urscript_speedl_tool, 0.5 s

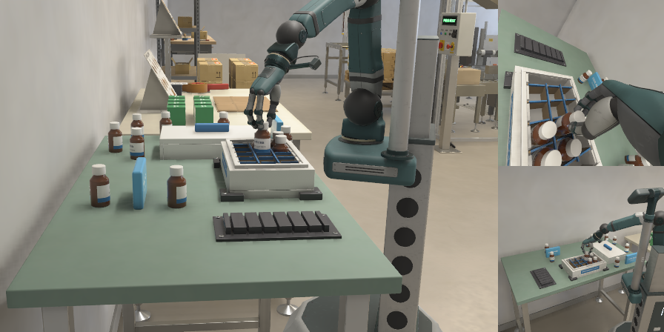R 40 255 1372, -2 100 -1, -66 -2 -75, 21, tips 15 28 124, 21 63 126, 4 64 125. Base. Camera 393, 0 26 97, 100 -2 0

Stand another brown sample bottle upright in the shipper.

speedl(in_tool([-0.001, -0.002, 0.063, 0.00, 0.00, 0.00]), a=5)
rq_move(239)
set_thumb([0.000, -0.005, 0.002])
set_index([-0.001, 0.004, 0.000])
set_middle([0.000, 0.000, 0.000])
set_base([0.000, 0.000, 0.000])
